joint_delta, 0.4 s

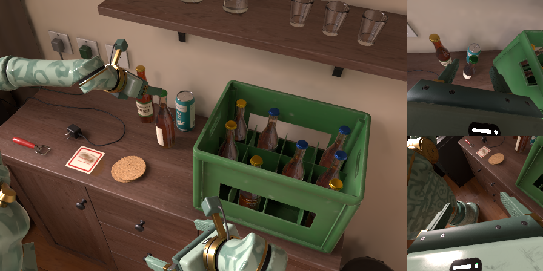R joints 98 24 -48 95 -95 111 -62, 446 -8 1115, -34 69 -64, 93 34 -12, 110. L joints 10 111 23 117 -133 86 42, 541 467 1109, 68 35 -64, 46 -89 0, 70. Torso joints 204. Camera 353 -314 1750, 29 62 -73, 91 -41 1

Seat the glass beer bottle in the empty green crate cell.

L407495502463471415550478
